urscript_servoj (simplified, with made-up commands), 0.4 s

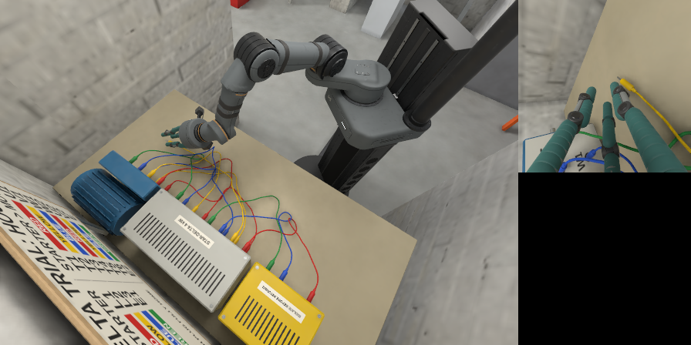R joints 24 -44 61 96 85 -51 -164, 774 -68 72, 68 -46 -57, -72 -56 -41, 30. Torso joints 815. Base. Camera 585 518 831, -13 -43 -90, -97 25 3
servoj([0.4231, -0.7648, 1.0648, 1.6717, 1.4795, -0.8968, -2.8575])
rq_move(196)
set_torso([0.815])
set_base([0.000, 0.000, 0.0000])

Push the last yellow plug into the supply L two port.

servoj([0.4517, -0.7630, 1.1883, 1.6180, 1.3906, -0.9116, -2.7506])
